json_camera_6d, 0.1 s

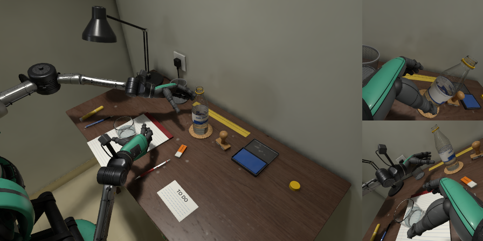R -184 46 822, -42 -30 86, 88 -36 31, 96, tips 15 -12 123, 21 106 124, 4 106 125, -13 107 121, -28 104 102. L 18 -73 925, 74 66 -13, -63 60 -50, 92, tips 15 7 125, 22 -100 126, 4 -100 126, -13 -101 122, -27 -100 104. Camera 688, -8 -74 -67
{"right": {"position": [-0.184, 0.046, 0.822], "rotation": [-0.216, -0.884, -0.415, 0.880, -0.360, 0.310], "gripper": 0.096, "thumb": [0.015, -0.012, 0.123], "index": [0.021, 0.106, 0.124], "middle": [0.004, 0.106, 0.125], "ring": [-0.013, 0.107, 0.121], "little": [-0.028, 0.104, 0.102]}, "left": {"position": [0.018, -0.073, 0.925], "rotation": [0.253, -0.456, -0.853, -0.626, 0.596, -0.504], "gripper": 0.092, "thumb": [0.015, 0.007, 0.125], "index": [0.022, -0.100, 0.126], "middle": [0.004, -0.100, 0.126], "ring": [-0.013, -0.101, 0.122], "little": [-0.027, -0.100, 0.104]}}

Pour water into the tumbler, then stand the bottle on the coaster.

{"right": {"position": [-0.163, 0.048, 0.790], "rotation": [-0.220, -0.882, -0.416, 0.872, -0.370, 0.322], "gripper": 0.096, "thumb": [0.015, -0.012, 0.123], "index": [0.021, 0.105, 0.124], "middle": [0.004, 0.106, 0.125], "ring": [-0.013, 0.107, 0.121], "little": [-0.028, 0.104, 0.103]}, "left": {"position": [-0.008, -0.094, 0.929], "rotation": [0.256, -0.458, -0.851, -0.619, 0.599, -0.509], "gripper": 0.092, "thumb": [0.015, 0.007, 0.125], "index": [0.021, -0.100, 0.126], "middle": [0.004, -0.100, 0.126], "ring": [-0.013, -0.102, 0.122], "little": [-0.027, -0.101, 0.105]}}
